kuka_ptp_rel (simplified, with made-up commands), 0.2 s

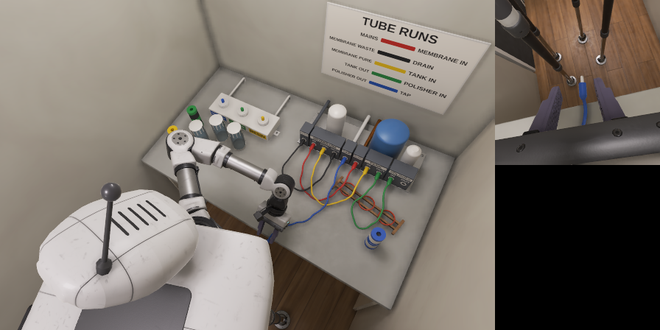R joints -34 92 107 139 66 85 104, 374 -120 897, -54 24 -81, 41 91 -1, 44. Torso joints 679. Base. Camera 105 -271 1993, 43 22 -87, 20 -97 -15

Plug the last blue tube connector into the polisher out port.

PTP_REL {A1 1.58, A2 -0.30, A3 1.00, A4 -0.19, A5 1.11, A6 1.31, A7 2.48}
